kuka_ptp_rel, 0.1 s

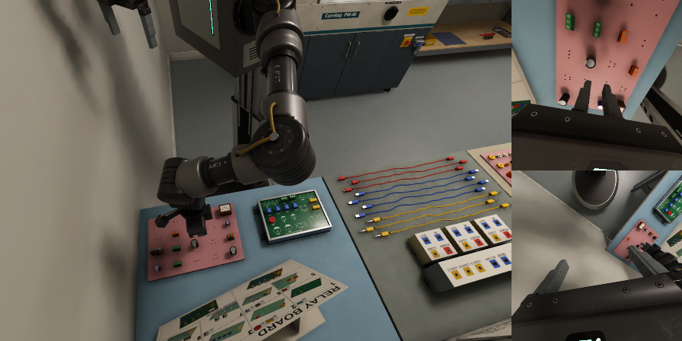R joints 161 -12 -126 107 -15 52 -157, 355 61 513, 0 0 -100, -34 94 0, 110. L joints 76 53 -105 99 -66 -12 -74, 452 394 89, -2 1 -100, -47 -88 1, 22. Torso joints 921. Camera 560 717 813, -43 -42 -80, -74 67 5

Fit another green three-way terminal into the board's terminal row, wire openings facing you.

R: PTP_REL {A1 0.04, A2 -0.01, A3 0.06, A4 0.02, A5 0.00, A6 0.00, A7 0.06}
L: PTP_REL {A1 0.03, A2 -2.41, A3 0.24, A4 -4.30, A5 0.03, A6 1.39, A7 -1.56}
